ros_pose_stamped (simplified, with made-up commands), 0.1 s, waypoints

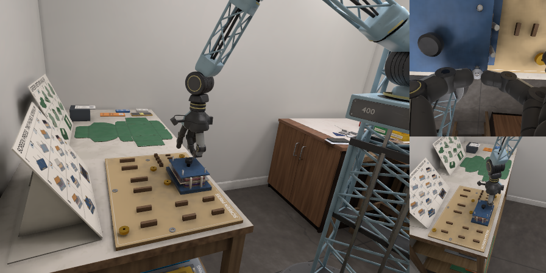R 499 -495 88, 0 0 -100, -22 -97 0, 9, tips 0 -18 158, 30 100 173, 0 14 160, -30 110 169. Camera 1022 241 472, -58 -75 -32, -81 58 9
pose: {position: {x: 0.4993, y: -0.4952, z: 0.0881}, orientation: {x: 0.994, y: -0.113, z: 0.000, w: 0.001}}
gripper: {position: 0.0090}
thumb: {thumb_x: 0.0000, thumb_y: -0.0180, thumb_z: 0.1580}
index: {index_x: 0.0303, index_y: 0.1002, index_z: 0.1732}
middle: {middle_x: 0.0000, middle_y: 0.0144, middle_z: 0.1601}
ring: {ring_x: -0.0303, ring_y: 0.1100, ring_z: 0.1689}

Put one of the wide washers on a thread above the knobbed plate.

pose: {position: {x: 0.4997, y: -0.4955, z: 0.0795}, orientation: {x: 0.994, y: -0.112, z: 0.000, w: 0.001}}
gripper: {position: 0.0000}
thumb: {thumb_x: 0.0000, thumb_y: -0.0147, thumb_z: 0.1564}
index: {index_x: 0.0303, index_y: 0.0998, index_z: 0.1734}
middle: {middle_x: 0.0000, middle_y: 0.0093, middle_z: 0.1572}
ring: {ring_x: -0.0303, ring_y: 0.1120, ring_z: 0.1678}
